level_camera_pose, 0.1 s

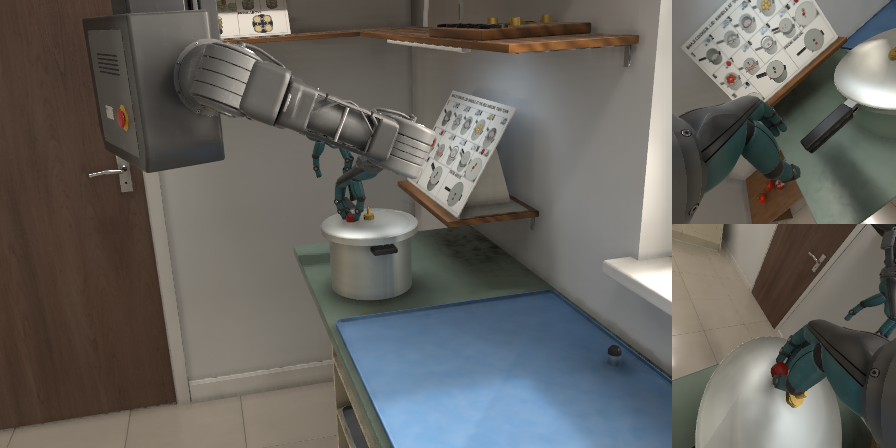R 12 488 1590, 0 100 -1, -72 1 70, 18, tips 17 31 123, 24 65 125, 6 64 124, -10 41 57. L -36 443 1865, 1 100 0, -100 1 -4, 60, tips 15 -9 124, 21 -84 125, 4 -84 125, -12 -85 122. Base. Camera 687, -2 31 95, 100 6 0
R503622648500600499428501570018t500500500i500500500m500500500r500500500 L491611716501600500400501496060t500500500i500500500m500500500r500500500 B500500500

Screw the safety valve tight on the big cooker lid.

R503622648500600500460500592003t499512497i499494498m500497499r500501498 L491611717501600501400501496060i500499500r500500499
